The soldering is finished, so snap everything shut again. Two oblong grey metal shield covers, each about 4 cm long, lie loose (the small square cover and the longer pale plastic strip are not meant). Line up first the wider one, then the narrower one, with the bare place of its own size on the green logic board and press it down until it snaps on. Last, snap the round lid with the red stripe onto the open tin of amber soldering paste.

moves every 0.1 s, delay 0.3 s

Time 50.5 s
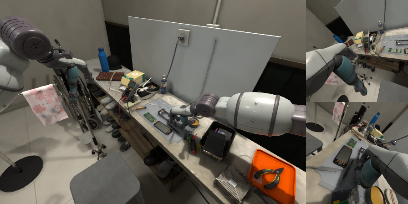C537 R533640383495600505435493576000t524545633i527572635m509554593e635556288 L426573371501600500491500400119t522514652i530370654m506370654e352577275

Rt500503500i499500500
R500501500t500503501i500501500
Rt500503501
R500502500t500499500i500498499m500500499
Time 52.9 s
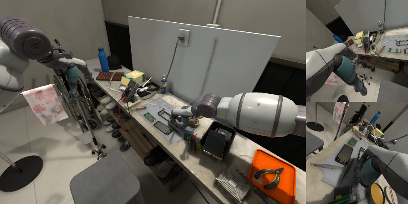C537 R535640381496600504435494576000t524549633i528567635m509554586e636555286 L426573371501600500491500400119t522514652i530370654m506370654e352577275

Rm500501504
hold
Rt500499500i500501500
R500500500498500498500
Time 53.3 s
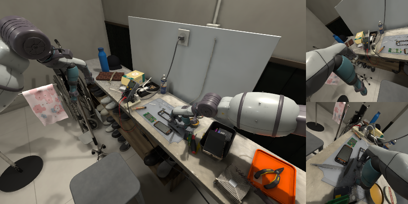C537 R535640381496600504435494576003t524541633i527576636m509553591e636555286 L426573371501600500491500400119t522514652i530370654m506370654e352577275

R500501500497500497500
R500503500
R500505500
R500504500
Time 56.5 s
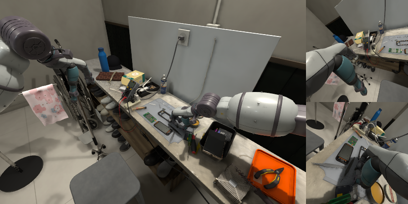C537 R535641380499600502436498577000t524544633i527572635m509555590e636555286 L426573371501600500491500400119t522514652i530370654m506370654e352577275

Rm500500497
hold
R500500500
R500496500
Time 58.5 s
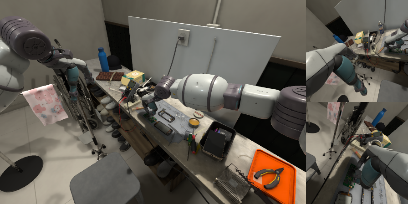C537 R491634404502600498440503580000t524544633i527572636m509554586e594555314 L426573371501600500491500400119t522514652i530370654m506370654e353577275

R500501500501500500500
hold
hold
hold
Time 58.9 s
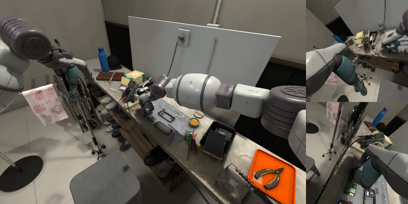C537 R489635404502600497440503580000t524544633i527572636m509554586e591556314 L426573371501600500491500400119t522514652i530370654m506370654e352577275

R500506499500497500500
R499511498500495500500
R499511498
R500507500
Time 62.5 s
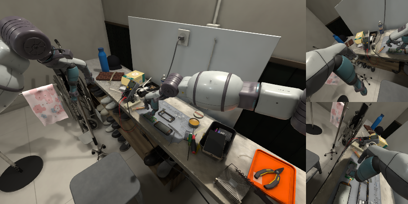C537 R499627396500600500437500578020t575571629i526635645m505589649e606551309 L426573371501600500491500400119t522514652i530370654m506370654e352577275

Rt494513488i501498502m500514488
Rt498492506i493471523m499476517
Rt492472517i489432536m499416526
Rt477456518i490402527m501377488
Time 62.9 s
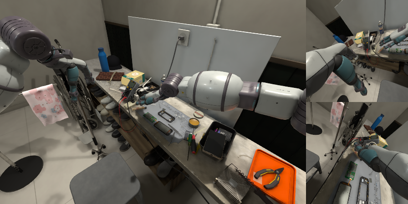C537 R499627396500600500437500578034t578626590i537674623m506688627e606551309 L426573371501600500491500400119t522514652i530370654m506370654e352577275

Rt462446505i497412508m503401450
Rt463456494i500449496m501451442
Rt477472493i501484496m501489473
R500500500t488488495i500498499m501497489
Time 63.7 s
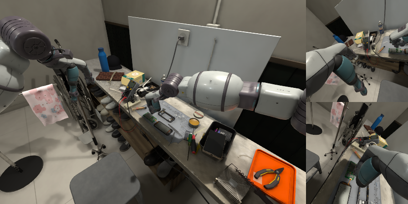C537 R499627396500600500437500578000t532557602i525562654m508554594e606551309 L426573371501600500491500400119t522514652i530370654m506370654e352577275

R486507517t499500499i501496499
R489506514
R493508508
R498508504
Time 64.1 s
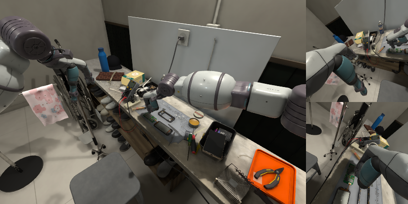C537 R494629402500600499437501578000t530555600i525562654m508554593e599552312 L426573371501600500491500400119t522514652i530370654m506370654e353577275

R499507501
R500506500
R500506500
R500505500
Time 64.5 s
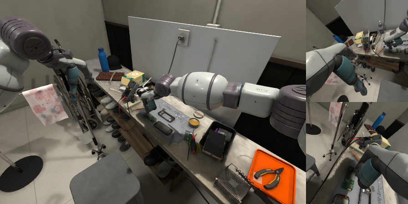C537 R492632404500600499437500578000t530555600i526561654m508554593e596554313 L426573371501600500491500400119t522514652i530370654m506370654e352577275

R500503500
R500502500
R500503500i500499500
R500505500i500499499
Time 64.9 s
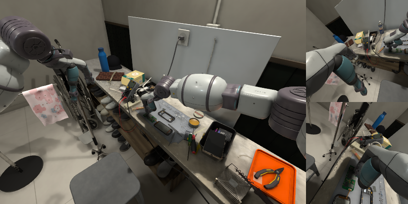C537 R492634404500600500437500578000t530555600i526561654m508554593e596555313 L426573371501600500491500400119t522514652i530370654m506370654e352577275

R500506500i500499499
R501508499i500497499
R501511499i500498500
R501513499
R501516500
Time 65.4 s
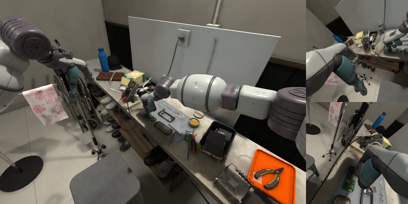C537 R492634405499600500437500578000t530555600i526559653m508554593e595556313 L426573371501600500491500400119t522514652i530370654m506370654e352577276

R501517500i499501500
Ri499502501
hold
Ri499503501
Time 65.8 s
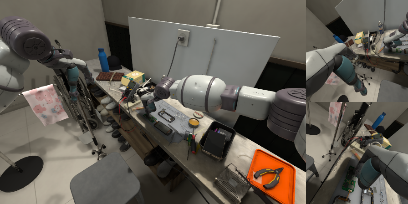C537 R492635406499600501437499578000t529554600i526557653m508554593e595557314 L426573371501600500491500400119t522514652i530370654m506370654e352577276

R502516498i499504501
R502511497
R502501497
R502494497i499505502
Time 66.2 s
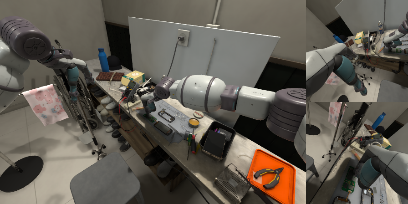C537 R492635406499600501437499578000t530554600i526557653m508554593e595557314 L426573371501600500491500400119t522514652i530370654m506370654e352577276

R503488497i499502501
R506482493i500499500
R511481486
R511486487i500497499
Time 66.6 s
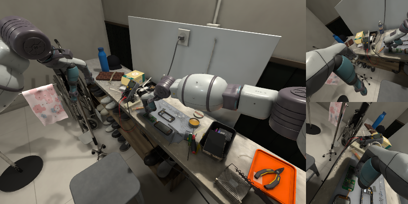C537 R493632404500600500437500578000t530555600i525563655m508554593e597554312 L426573371501600500491500400119t522514652i530370654m506370654e352577275

R506494493
hold
R499501500i500499500
hold
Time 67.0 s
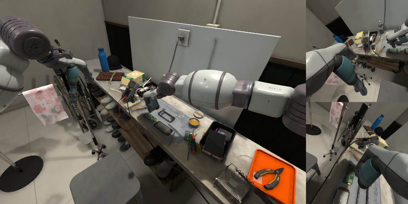C537 R496627399500600500437500578000t530555600i526561654m508554593e603551311 L426573371501600500491500400119t522514652i530370654m506370654e352577275

hold
R500500500
Rt500501508i499510503
Rt498492533i497533505
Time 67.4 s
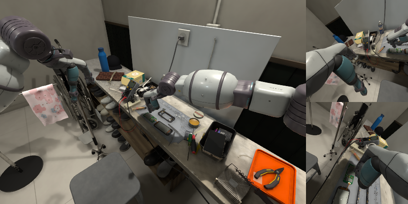C537 R496627399500600500437500578000t530554600i526560654m508554593e603551310 L426573371501600500491500400119t522514652i530370654m506370654e352577275

Rt494464551i496555502
Rt492436542i497557496
Rt495443521i499539494
Rt498464502
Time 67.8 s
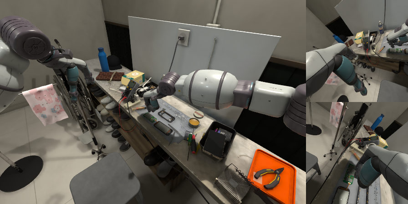C537 R496627399500600500437500578005t527547632i523591659m508554593e603551310 L426573371501600500491500400119t522514652i530370654m506370654e352577275

Rt499486497
hold
R503499500t500503501i500498501
R515497500t500508501i500495501
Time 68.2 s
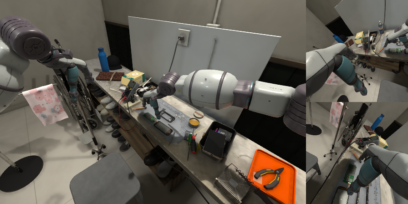C537 R496627399500600500437500578083t522489653i522630653m508554593e603551310 L426573371501600500491500400119t522514652i530370654m506370654e352577275

R529493501t500512501i500492502
R541490501t500512500i500492501
R548489500t500511500i500493499e532491483 L501500500
R552491500t500511500i500495498
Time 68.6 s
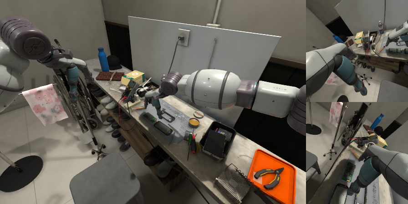C537 R504625399500600500437500578069t522497653i522619656m508554593e607551308 L426573371501600500491500400119t522514652i530370654m506370654e352577275

R553492501t500507500 L500500500
R553496502500501500500t500506500i499496499
R553501503500503499500t500504499i499495500
R552507504501505498500t500504498i500494500e522498482
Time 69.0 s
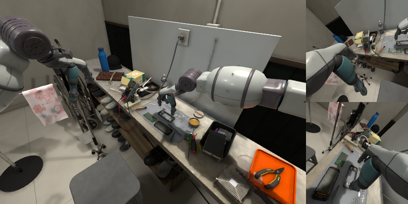C537 R524621400500600500437500578054t522508653i522612655m508554593e621548300 L426573371501600500491500400119t522514652i530370654m506370654e352577275

R551510505502507497500t500503497i500495500
R548513505502508497500i500495497
R545515505501508497500t500507501i500492500m500500499
R539514505501507497500t500499501i500499498m500501500
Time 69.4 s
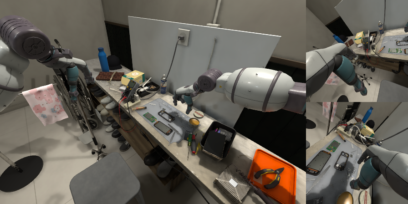C537 R546623402502600502442500582046t522513651i521606655m508554593e631548292 L426573371501600500491500400119t522514652i530370654m506370654e352577275

R532512504501505497500t500503501i500497500m500500499
R524509503501504498500t500509501i501490499m500500497
R517506502501503499500t500497501i500502499m500500501
R508504501501502499500t500497499i500504500m500500501
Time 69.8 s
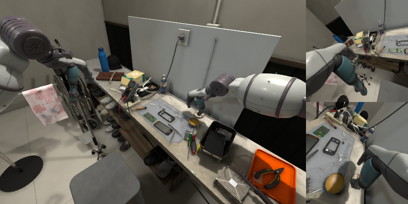C537 R564629404506600503451500587042t522515652i521601653m508555593e636549287 L426573371501600500491500400119t522514652i530370654m506370654e352577275

Rt500501500i500499500m500500499
Rt501512499i501488499m500499496
R500500500t501513499i502486498
Ri501492499m500500496
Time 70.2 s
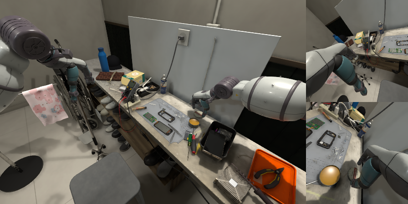C537 R568631404508600504454500589040t522516652i522600653m508554592e637550286 L426573371501600500491500400119t522514652i530370654m506370654e352577275

Rt500502500i500499500m500500496
Rt498485499i498515500m500501505
Rt499485499
hold
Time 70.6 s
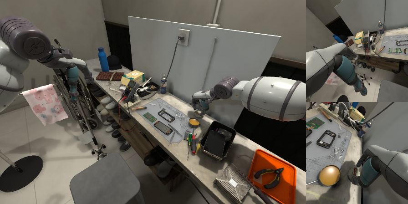C537 R568631404508600504454500589021t522529651i523587651m508554587e637550286 L426573371501600500491500400119t522514652i530370654m506370654e352577275

hold
R502505500e500499500
R504510499e500501500
R504512499t497500500
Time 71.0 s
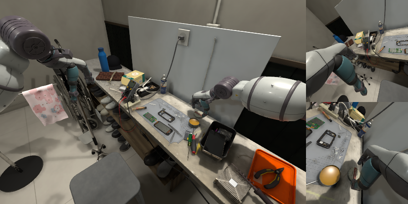C537 R568631404508600504454500589044t521514650i521602651m508555593e637550286 L426573371501600500491500400119t522514652i530370654m506370654e352577275

R502510500
R500508500
R499507499
R500506499
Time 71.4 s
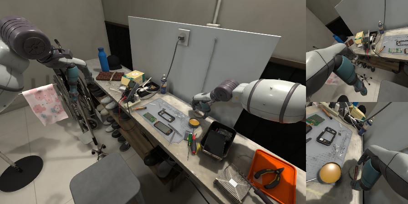C537 R570635404508600504454500589044t519514650i521602651m508555593e637551286 L426573371501600500491500400119t522514652i530370654m506370654e352577275

R500505500
R500505500
hold
Ri501501501
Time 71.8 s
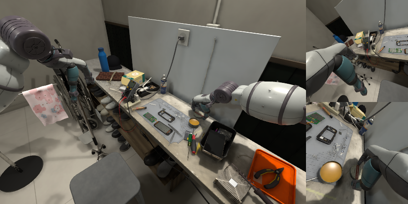C537 R570637405508600505454499589044t519514650i521601651m508555593e637552286 L426573371501600500491500400119t522514652i530370654m506370654e352577276

Rt500500499
Rt503501499i501499497
R500506499t503504494i501496491
R500506499t504508488i503492486
R499506500t505510485i503491488
R500504501t502509491i501497495
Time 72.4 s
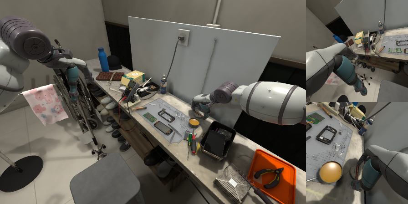C537 R570637404508600504454500589042t520515648i522599647m508555593e637552286 L426573371501600500491500400119t522514652i530370654m506370654e352577276

R500503500t499500504i499499503m500500499
R500503500t498500507i500496504m500500496
Rt498499506i500496503
R501505500t500504497i501494496m500500496
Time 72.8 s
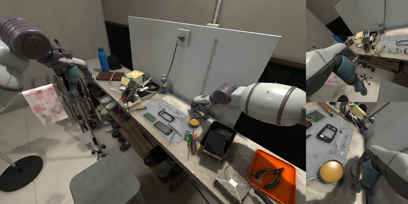C537 R570639404508600504454500589032t524522636i524596637m508555593e637553286 L426573371501600500491500400119t522514652i530370654m506370654e352577275

Rm500500496
hold
hold
Rt500505499m500500498
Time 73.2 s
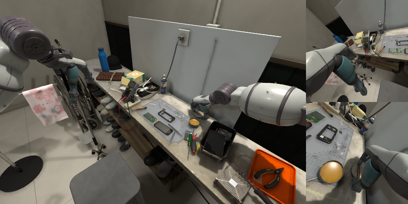C537 R569639404508600504454500589034t523520641i524594639m508555589e637553286 L426573371501600500491500400119t522514652i530370654m506370654e353577276

hold
Rt500506499i501493498m500500497
R500501499t500507499i501492498m500500497
R500497500
R500491501t500509499m500501497
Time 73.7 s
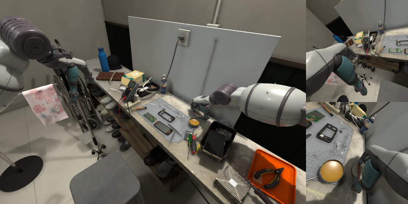C537 R570639404508600504454500589034t523520639i524595637m509555584e637553286 L426573371501600500491500400119t522514652i530370654m506370654e352577275

R500482501
R499477498
R493477487503499502500t501508498i501492498m500500498
R487482474505499505500
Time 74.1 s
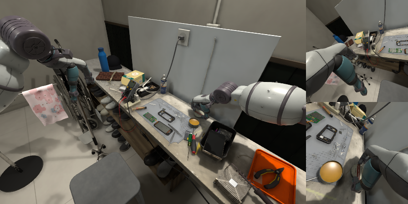C537 R570635404508600504454500589033t523521639i524593637m509556581e637552285 L426573371501600500491500400119t522514652i530370654m506370654e352577275

R484490465507500506500e523500473
R482497464508500507500e521504473
R482501467507499506500e517508476
R486502473505499505500
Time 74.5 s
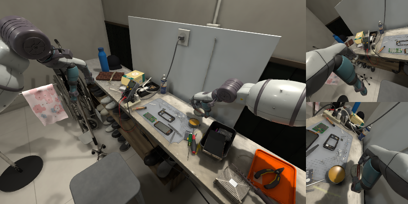C537 R564627393502599513454489588033t523521639i524593637m509556579e644550278 L426573371501600500491500400119t522514652i530370654m506370654e352577275

R490503481503499504500
R494504487502499503500
R497503494
hold
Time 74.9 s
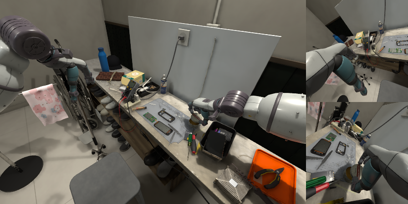C537 R558628384495598520454481586033t523521639i524593637m509556579e650553269 L426573371501600500491500400119t522514652i530370654m506370654e352577275

hold
R500501501
hold
hold
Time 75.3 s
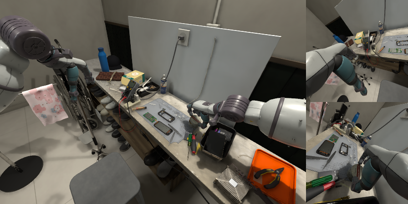C537 R557629382494598520453479586033t523521639i524593637m509556579e651555268 L426573371501600500491500400119t522514652i530370654m506370654e353577275

hold
R500502500
R500505500
R500506500
R500505501
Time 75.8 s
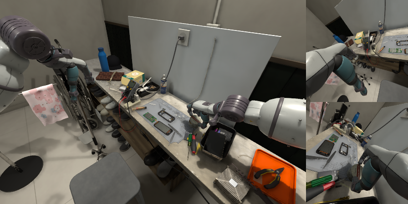C537 R557629382494598520453479586033t523521639i524593637m509556579e651555268 L426573371501600500491500400119t522514652i530370654m506370654e352577275

R500503501
hold
R499501502
R498500503
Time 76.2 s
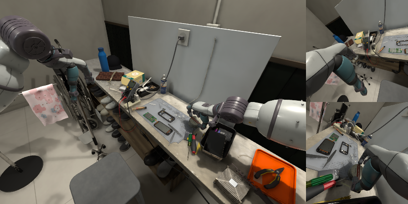C537 R557631383494598520453479586033t523521639i524593637m509556579e650556268 L426573371501600500491500400119t522514652i530370654m506370654e352577275

R498500504
R499500504499501499500
R499501504496501497500
R498501504491501495500
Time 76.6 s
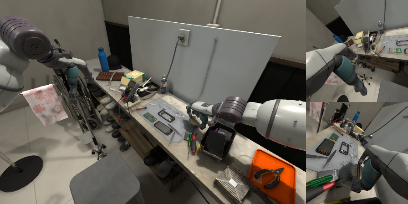C537 R557631384494598520453479586033t523521639i524593637m509556579e650556269 L426573371501600500491500400119t522514652i530370654m506370654e352577275

R498501503488500494500
R499502503488500494500
R499502501492500496500
R500503500
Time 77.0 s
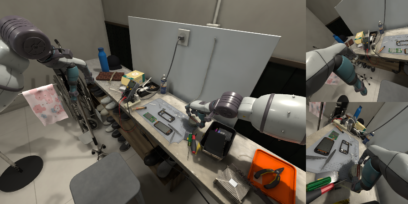C537 R556632385500600509453492588033t523521639i524593637m509556579e646552275 L426573371501600500491500400119t522514652i530370654m506370654e353577275

hold
R500502500
R500502500
hold
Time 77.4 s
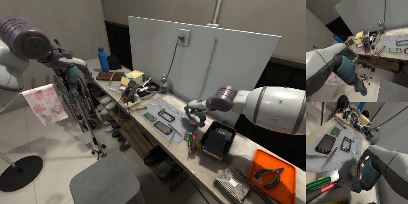C537 R556633385504600502453500588033t523521639i524593637m509556579e643551279 L426573371501600500491500400119t522514652i530370654m506370654e352577275

hold
R500500500t500504499i501496499
Rt500500501i500499500
R500499501t500499501i500501501
R500498501t499499502i499501502
R500494500t498499502i499502503
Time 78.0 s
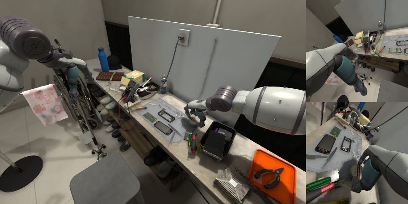C537 R556633385504600502453500588033t523521639i524593637m509556579e643551279 L426573371501600500491500400119t522514652i530370654m506370654e352577275

R501488500t499498503i499502503
R506479499t499495508i498505509m500499503e505487496
R510474499t500497506m500499508
R508481499m500498509
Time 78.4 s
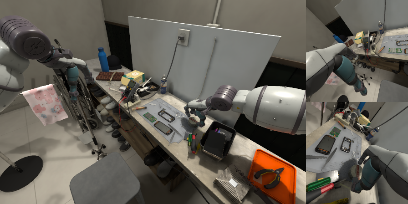C537 R556630385504600502453500588036t522519641i523596640m509556579e643550279 L426573371501600500491500400119t522514652i530370654m506370654e352577275

Rm500499509
Rm500500506
R500501501m500501504
Ri500501500
